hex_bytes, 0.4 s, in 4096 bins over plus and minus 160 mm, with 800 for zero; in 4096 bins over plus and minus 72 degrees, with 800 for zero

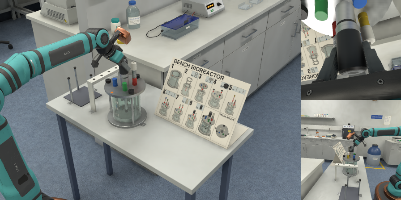R -141 790 1487, 43 81 39, -68 0 73, 41. Camera 1072, -1 55 84, 100 3 0

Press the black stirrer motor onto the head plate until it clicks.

8677F68BF800800800B7D
